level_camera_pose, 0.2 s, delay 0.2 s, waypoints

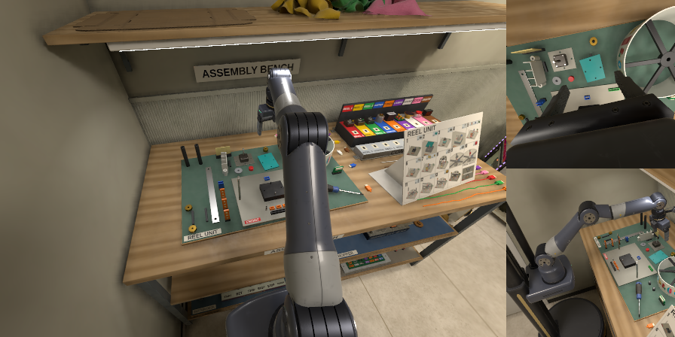R 72 487 736, -6 99 15, 93 0 37, 88. Base. Camera 688, 0 70 72, 100 0 0
R518622434494599515593500537088 B500500500

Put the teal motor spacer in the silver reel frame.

R518625434 B501500500
